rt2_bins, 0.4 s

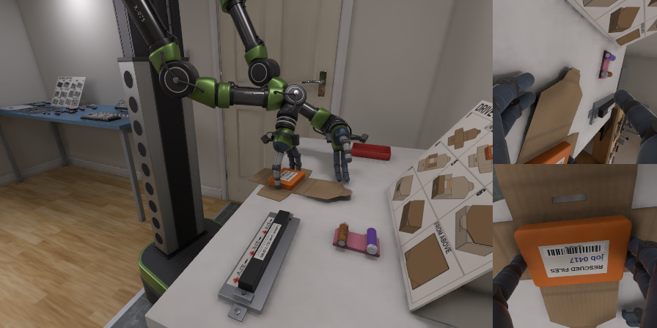R 487 25 23, 12 1 -99, -6 100 0, 107, tips 0 -62 146, 12 62 147, -12 62 147. L 641 96 62, 44 -70 -56, 21 -53 82, 90, tips 0 54 146, 12 -53 147, -12 -53 146. Base. Camera 828 -598 355, -58 72 -38, 78 62 -2

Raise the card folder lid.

0 128 129 122 131 129 128 22 128 118 127 128 137 127 128 138 127 128 125 123 128 128 128 73 128 128 128 128 128 128 128 128 128 128 128 128
